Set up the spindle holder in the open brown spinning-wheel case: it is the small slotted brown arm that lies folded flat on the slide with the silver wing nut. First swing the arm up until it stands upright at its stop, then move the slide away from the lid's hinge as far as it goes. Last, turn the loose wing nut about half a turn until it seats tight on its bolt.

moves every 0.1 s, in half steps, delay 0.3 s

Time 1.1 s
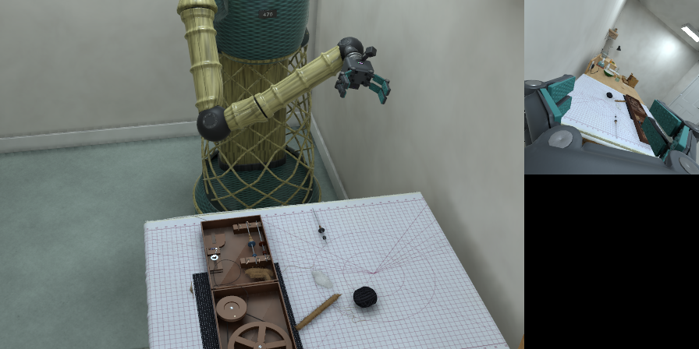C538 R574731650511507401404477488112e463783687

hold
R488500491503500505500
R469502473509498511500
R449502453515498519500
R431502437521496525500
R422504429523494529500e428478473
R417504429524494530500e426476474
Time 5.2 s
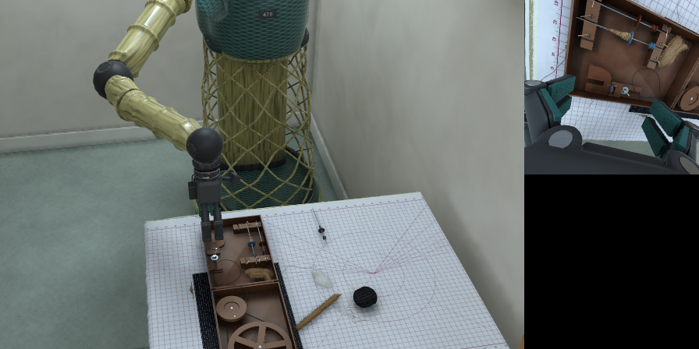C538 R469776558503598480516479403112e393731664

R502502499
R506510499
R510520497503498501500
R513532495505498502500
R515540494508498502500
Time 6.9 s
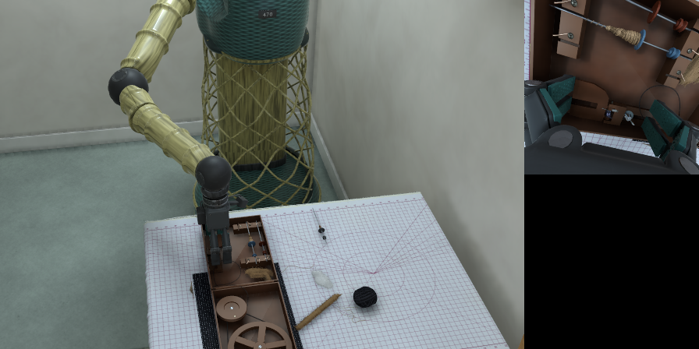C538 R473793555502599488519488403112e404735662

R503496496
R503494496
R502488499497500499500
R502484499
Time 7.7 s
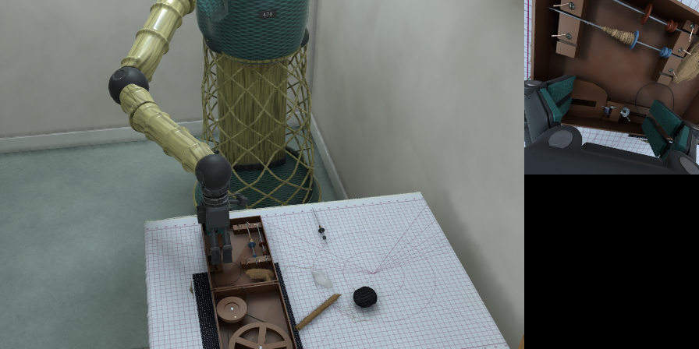C538 R474790554503599486519486403112e404734661

R503476489497500499500
R502476487497500499500
R504478486495500498500
R503478485
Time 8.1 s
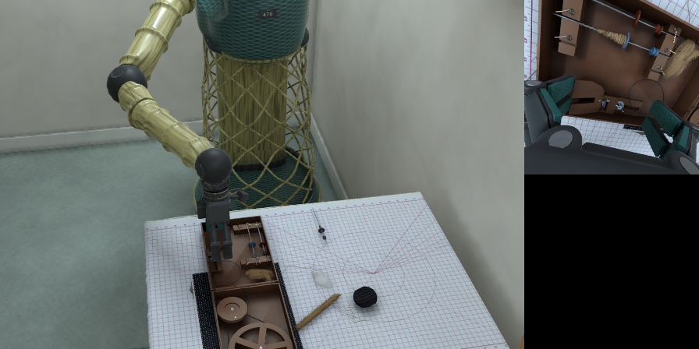C538 R474785552503599484519484403112e404732660

R504480482496500500500e511496496
R505482481496500500500
R505486481496500500500
R505486479495500498500
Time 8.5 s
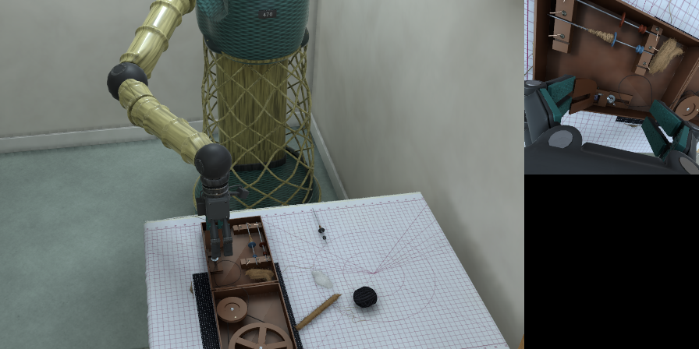C538 R474780549504598481518480404112e405730659

R505490479
R505494479497500499500
R506496483496500500500
R504498486
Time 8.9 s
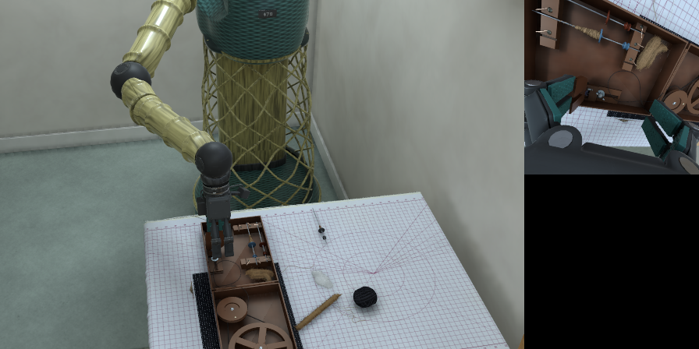C538 R475777544504597478518478404112e408728658

R503500489
R504500491
R502496492
R502490495
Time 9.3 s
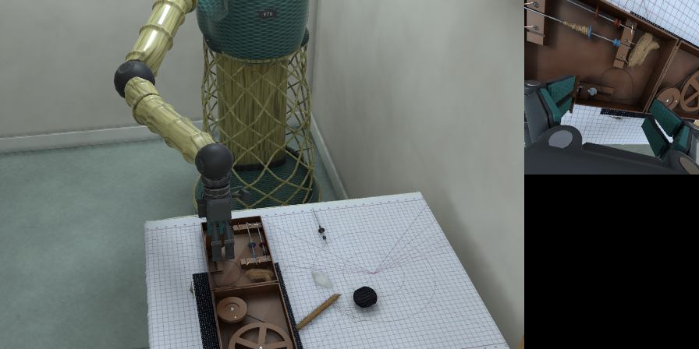C538 R476776541504597477518476405112e411727657

R500480500503500501500
R499474507507500501460
R496476525514500501460
R489482543520500503460e495496498
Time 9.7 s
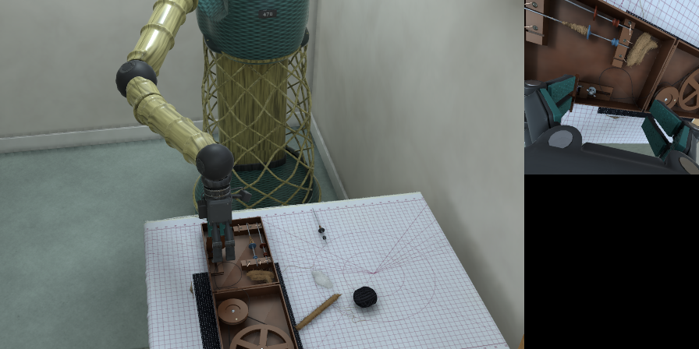C538 R476774540504597477518477404112e412725656

R485492552521500505460e489502501
R488502552521500505461e489504504
R491506542518500504500e495504503
R497508527513500502500
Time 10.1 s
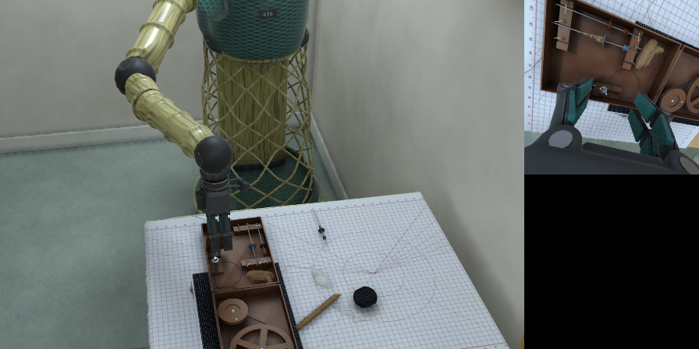C538 R474771548502599490519489402058e410724656

R498506513
R500502504503500501500
hold
hold
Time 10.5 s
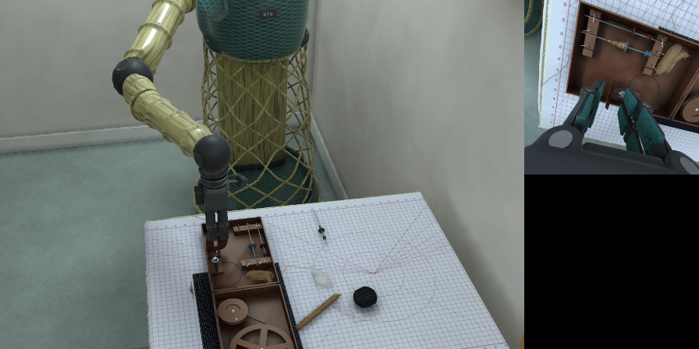C538 R473772554501600498519498402035e409725657

hold
hold
hold
hold
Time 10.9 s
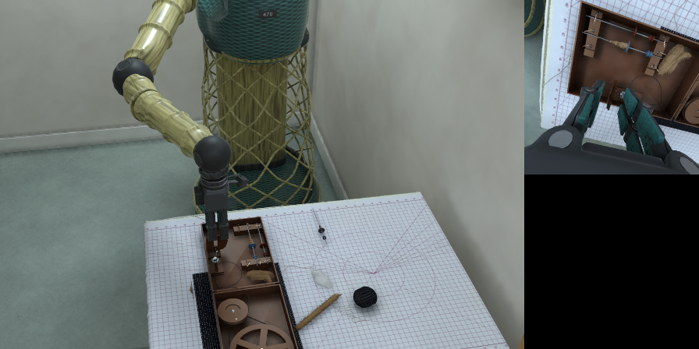C538 R473772554501600499519499402035e409725656

hold
hold
hold
hold
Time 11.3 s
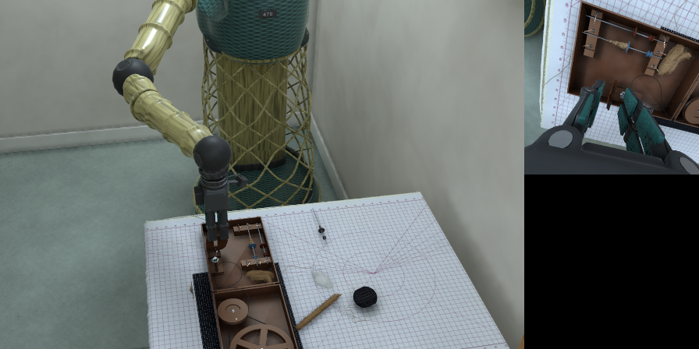C538 R473772554501600499519499402035e409725656

hold
hold
hold
hold
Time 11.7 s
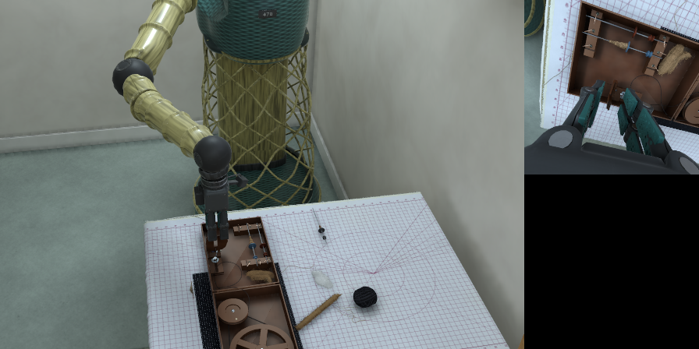C538 R473772554501600499519499402035e409725656

hold
hold
hold
hold
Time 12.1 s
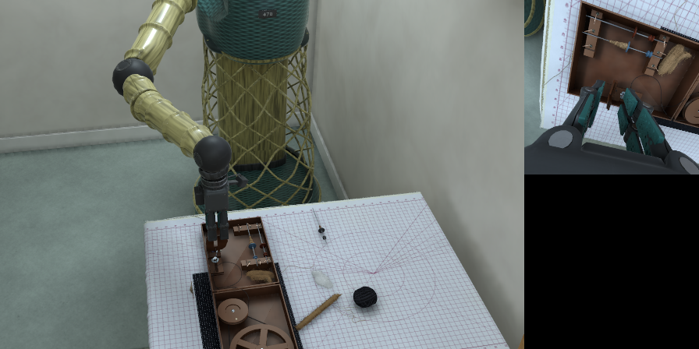C538 R473772554501600499519499402035e409725656

hold
hold
hold
R500512500501500502484
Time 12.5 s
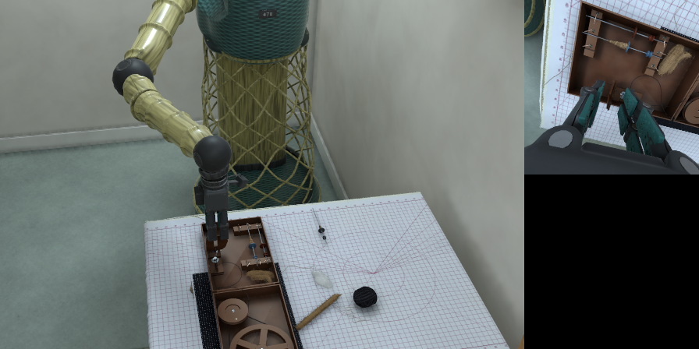C538 R473772554501600499519499402035e409725656

R500526500
R500532500
R500528500
R500522500
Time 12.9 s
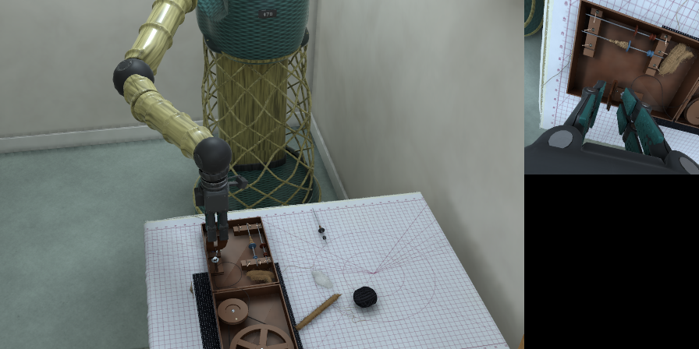C538 R473775554500600500519500402018e410726656

R500516500
hold
R500500500500498500500
R500498500500498500482
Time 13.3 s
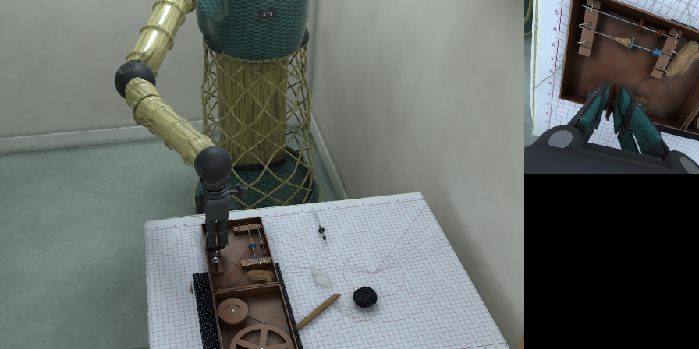C538 R473781554500600500519500402019e411728657

hold
hold
hold
R501498502
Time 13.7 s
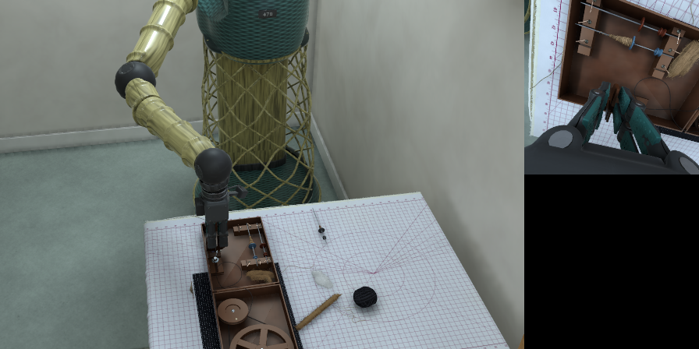C538 R473781554500600500520500402005e411728657

R499498507
R499498514
R497498520
R496498525
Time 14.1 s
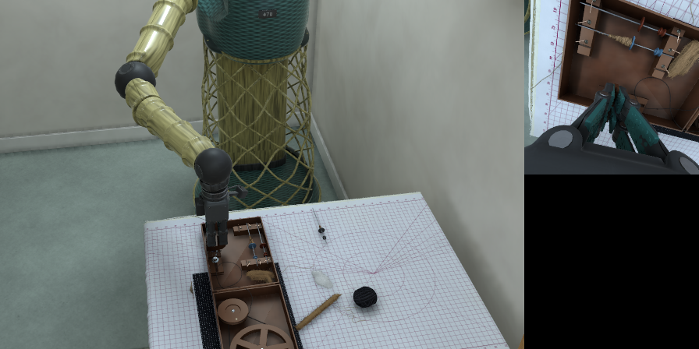C538 R472781554500600500519500402005e410728657

R495498528
R495500528
R496500523e482512510
R499498514
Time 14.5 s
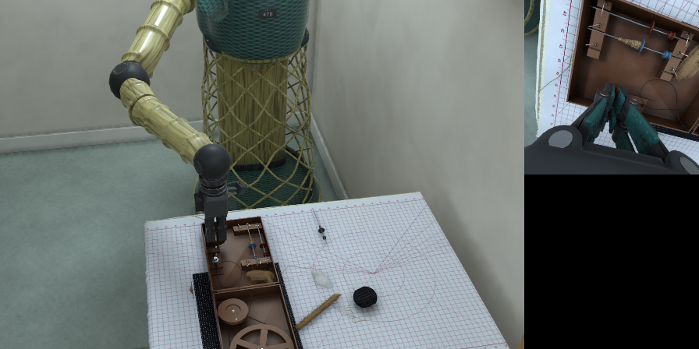C538 R471781559500600499519499402005e404729659

hold
R501500502500500500512
hold
R499498503
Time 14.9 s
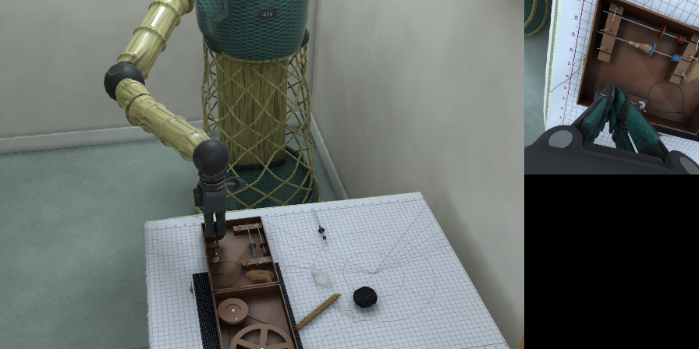C538 R471781562500600499519499402005e402731661

hold
hold
R502488499
R502476499
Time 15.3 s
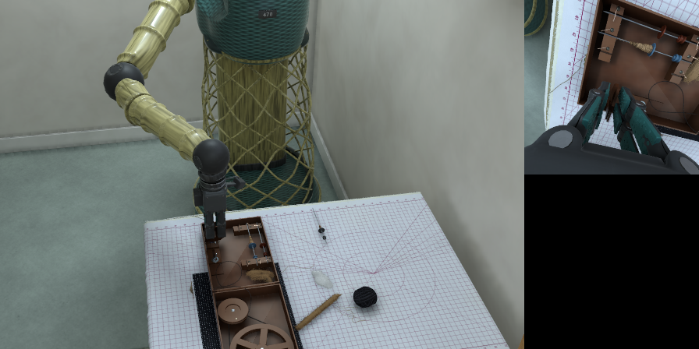C538 R471781562500600499519499402018e401731661

R501464502
R501462502500498500491
R503466496502484499500
R502476492504470498500
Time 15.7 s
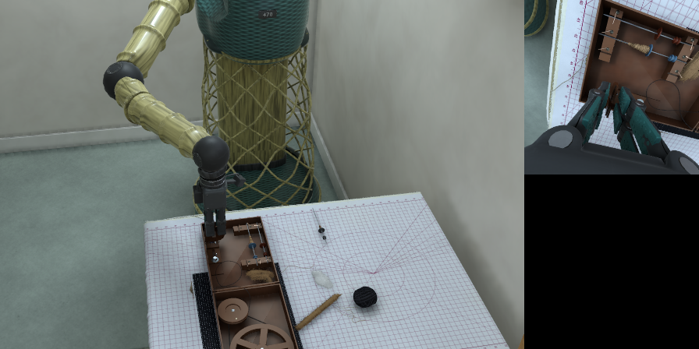C538 R471776563500600499519499402018e401729660

R504484486504464498500e518488490
R506488483503462496500e522492490
R508496482504462495500
R505502481504464495500
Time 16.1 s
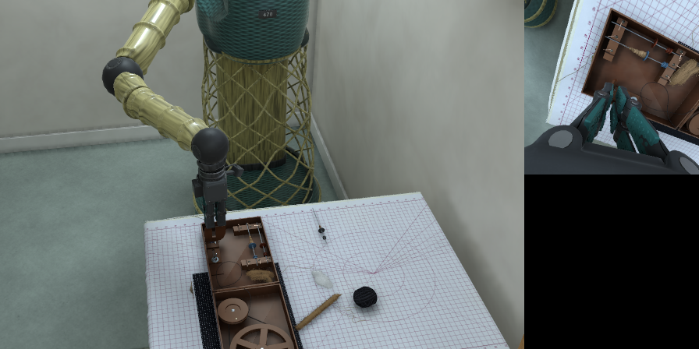C538 R471771561501600501537501407008e403725659

R505506481503464496500
R505508481503464496500
R506514485504462498500
R505518488504462498500
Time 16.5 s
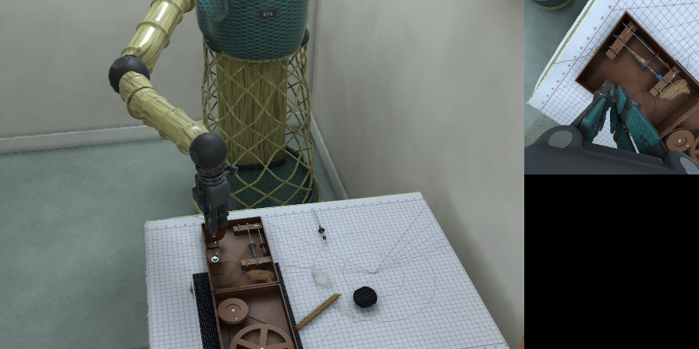C538 R472771556504600505562502421008e408723656

R502520492503464496500
R501518493503464496500
R502520495503464496500e521508497
R504520495503466496500
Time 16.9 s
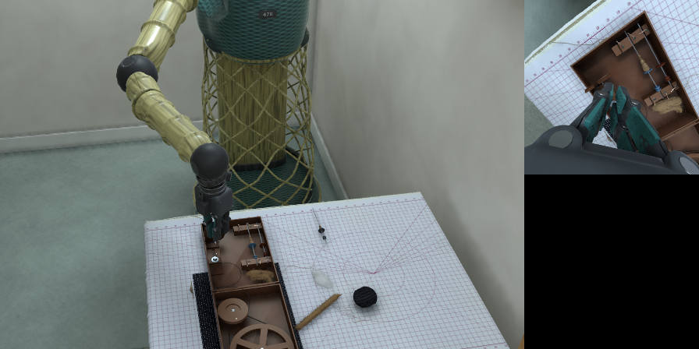C538 R473775553504599509581502442008e414721654

R502522499501476497500
R502520499500488500500
R500516500
R503512501500498500500
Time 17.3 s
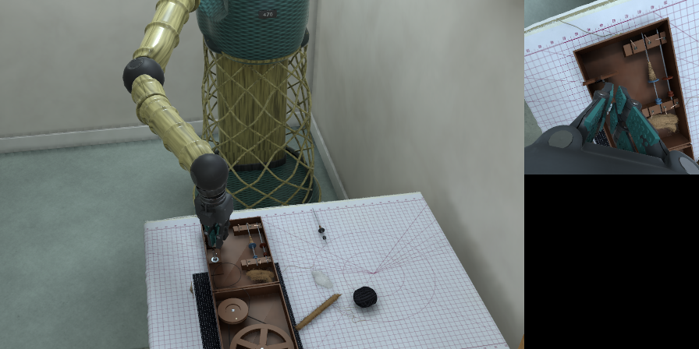C538 R473779552504599512593500463008e418722654

hold
hold
hold
hold
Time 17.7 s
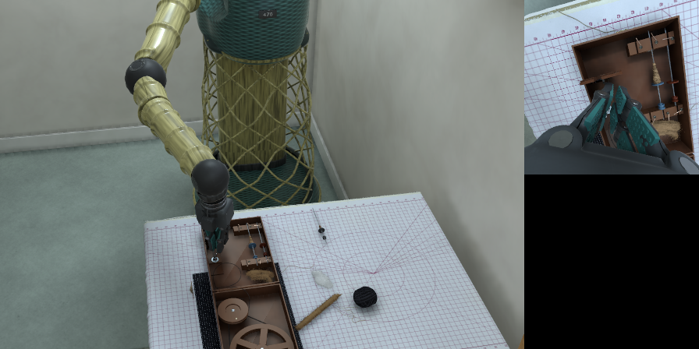C538 R474782552504599512594501465008e419723654

R502512499
R502524499
R502524499498502501500
R502514499497502499500
R500504500
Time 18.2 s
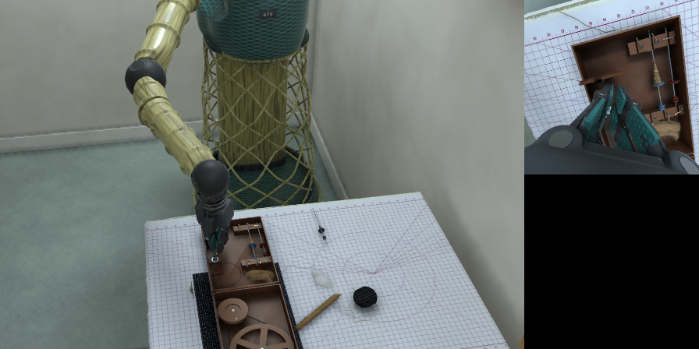C538 R474784552504599512594500465008e420724654

R500500500500500500492
hold
hold
hold
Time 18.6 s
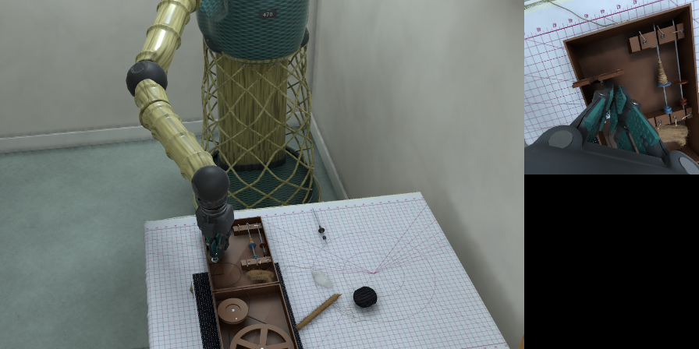C538 R474787552504599511593500464008e419725654

R500498500500502500500
R503498501500512500500
R506498499500526500500
R509500495500542500500
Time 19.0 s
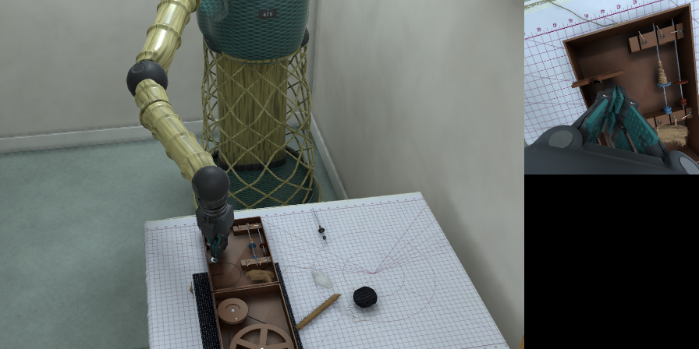C538 R474787552504599512593500464002e420725654

R512500493500552500500
R511500491500556500500
R510500490500556500500e503512505
R510500490500556500500e505514504
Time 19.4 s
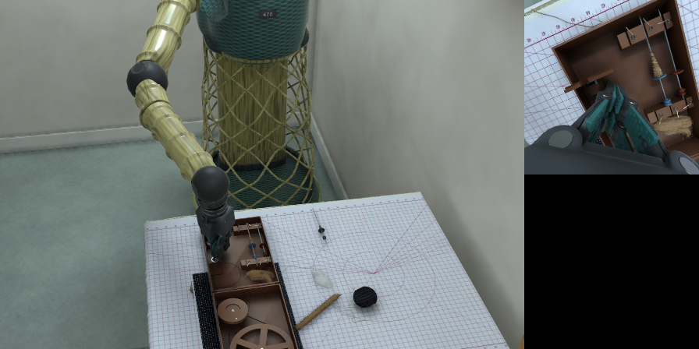C538 R475787551507599510582500443002e420726654

R508500489498556501500
R508500489498556501500
R507500487500558500500
R504500486500558500500
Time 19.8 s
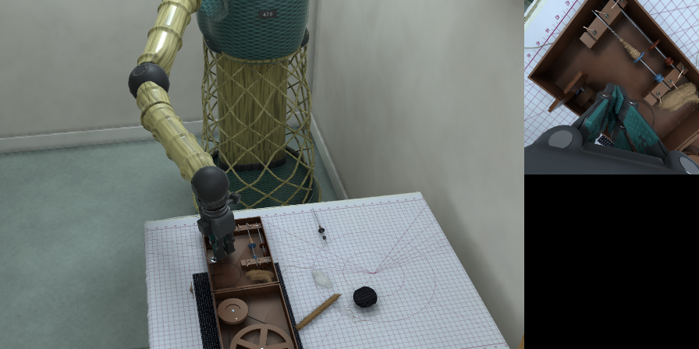C538 R477787549511599507551500414002e420728654

R504500486498556501500
R502500487498556501500
R499498487500556500500e504510503
R499498487500556500500
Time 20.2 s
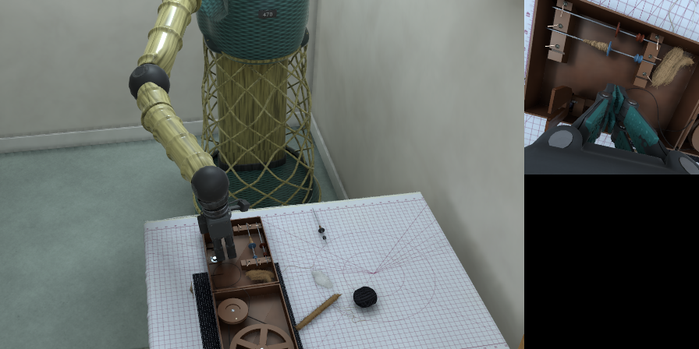C538 R478787546513599501510500400002e421728655

R498500488500556500500
R495500487500556500500
R493500488500556500500
R493500488498556501500
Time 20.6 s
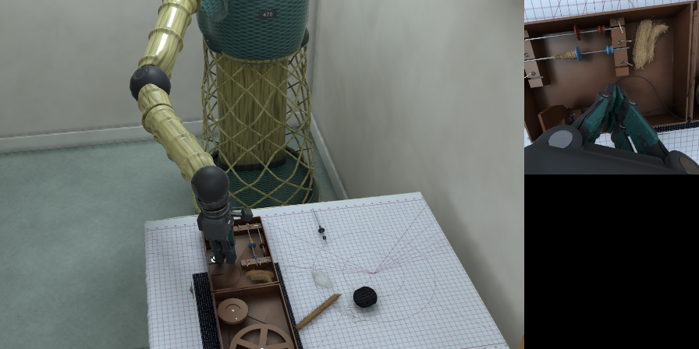C538 R478787543512599496468500405002e421730655

R492500490498556501500
R491500491500556500500e504508503
R489500492500558500500e505510502
R490500494500558500500
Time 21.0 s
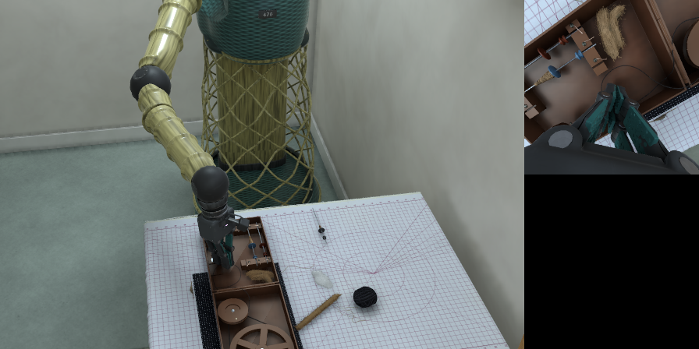C538 R476787540509599491431500427002e421730655

R488500495498554501500
R491500496500542500500
R495500498500530500500
R497500499501516502500
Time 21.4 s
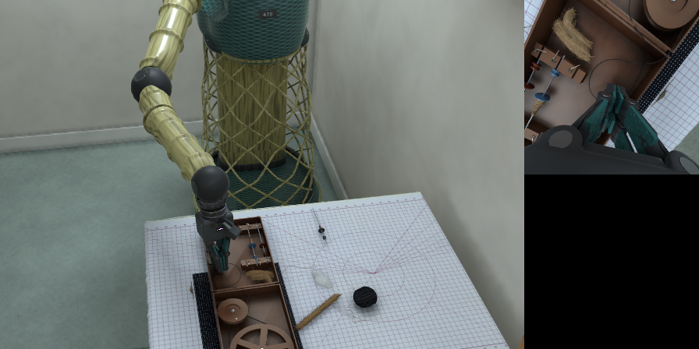C538 R474787539505599488407500463002e422731655

hold
hold
hold
R500500500500500500510
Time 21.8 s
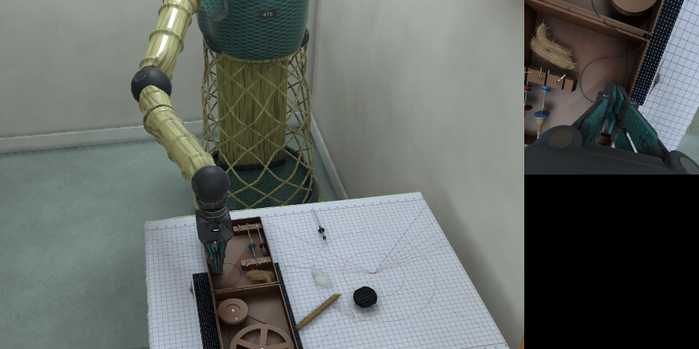C538 R473787538502599488402500481002e422731655

R500500500500500500503
hold
hold
R501498502
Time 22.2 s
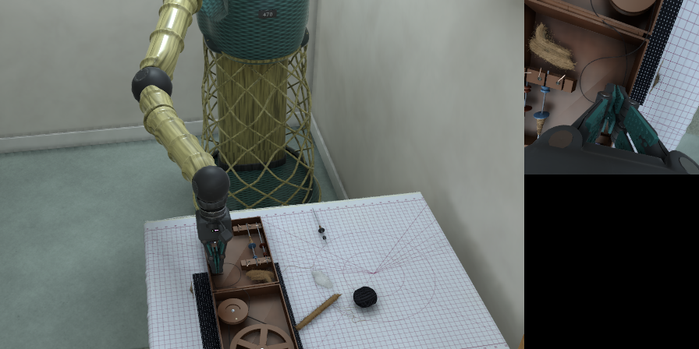C538 R473787538502599488402500481016e422731655

R501490502
R500482504
R496480523510502501500
R492486543523502504500
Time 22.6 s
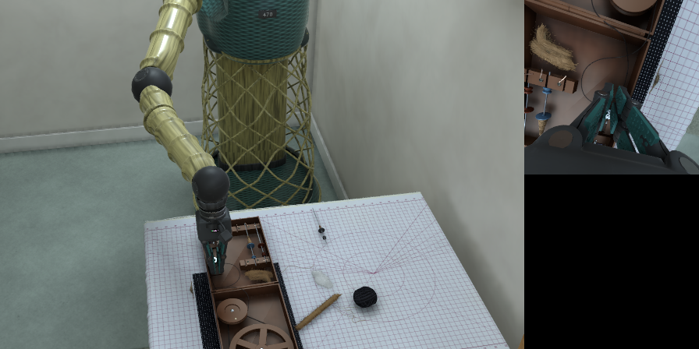C538 R473787538502599488402500481008e422731655

R492492552528500505500
R492498552526500506500e495486498
R492504543521502505500e494488497
R493506529515502503500
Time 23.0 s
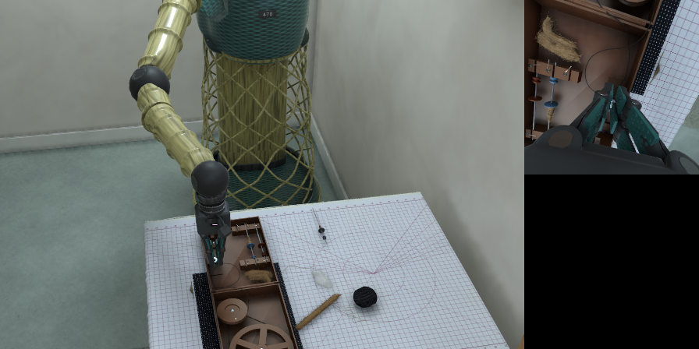C538 R471783544501600498402500482008e421729655

R498512513510500501500
R502518504
R501516502
hold
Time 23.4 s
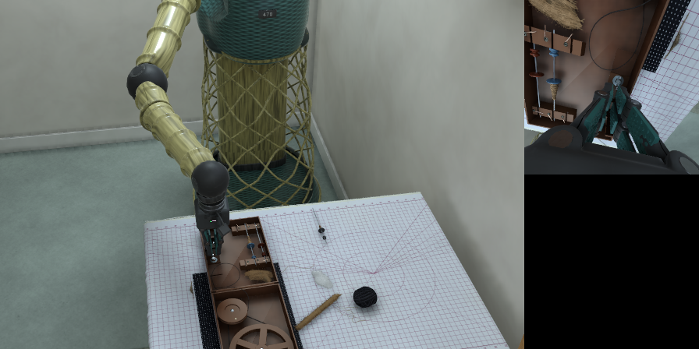C538 R470785552498599511402500482008e420728655

hold
R500498500500500500495
R500498500500500500492
hold
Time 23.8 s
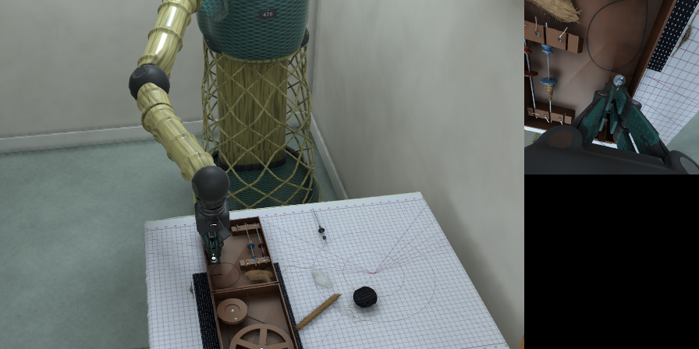C538 R470787552498599512402500482008e421729655

R503498501
R503498501500504500500
R504498500500512500500
R507498501500520500500
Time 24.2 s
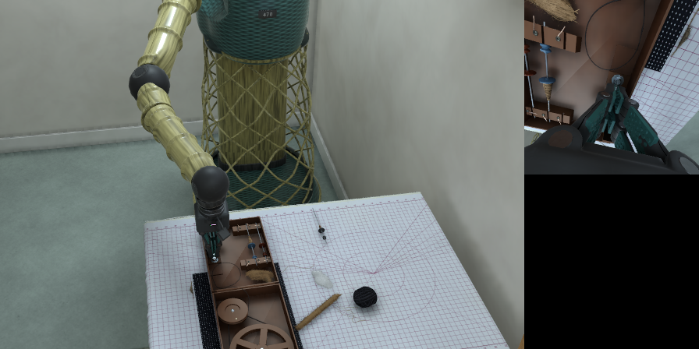C538 R470787552498599512402500482002e421729655

R508498502500526500500
R510500501498530501500
R509500500498532501500
R509498500500532500500
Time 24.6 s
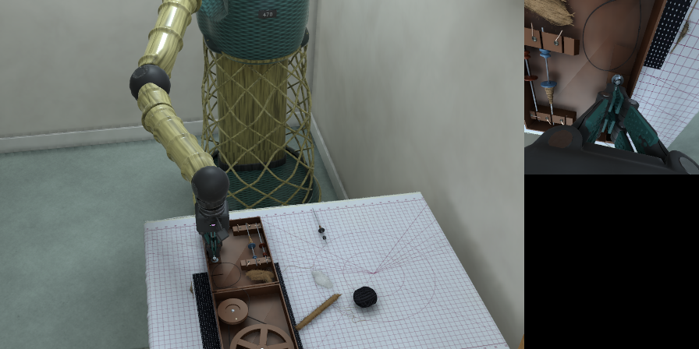C538 R471787552499599513400500493002e421729655

R509498500500532500500e496496500
R509498500500528500500e494492501
R506498499500522500500e498496501
R504498498500514500500
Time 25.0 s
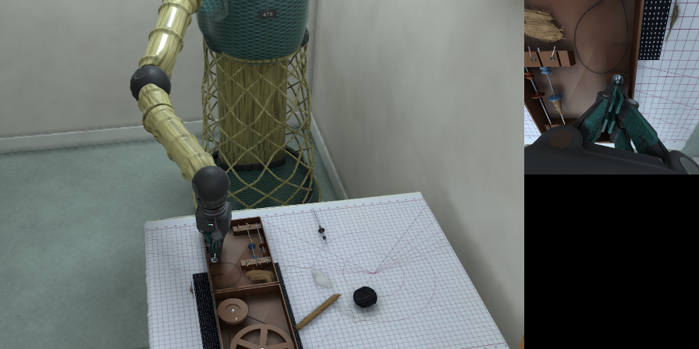C538 R472787552502599512401500517002e421729655

hold
hold
hold
hold
